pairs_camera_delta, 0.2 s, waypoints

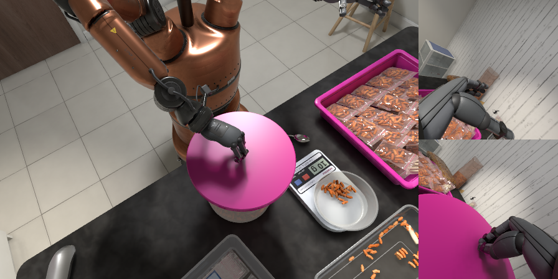R 75 29 657, 40 61 69, 75 21 -63, 0, tips 13 34 104, 18 43 106, 3 43 105, -11 42 102. L 351 -296 612, 16 87 -47, -98 18 0, 81, tips 13 10 103, 18 -89 104, 3 -89 105, -11 -90 102. Camera 866, -9 -49 -87

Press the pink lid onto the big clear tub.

R: position x=+0 y=+5 z=+9 rotation rx=+0.1 ry=-0.1 rz=+0.0 grip=+1 thumb thumb_x=+1 thumb_y=+8 thumb_z=-3 index index_x=+0 index_y=-6 index_z=-2 middle middle_x=+0 middle_y=-2 middle_z=-1 ring ring_x=+0 ring_y=+1 ring_z=+0 | L: position x=+0 y=+0 z=+0
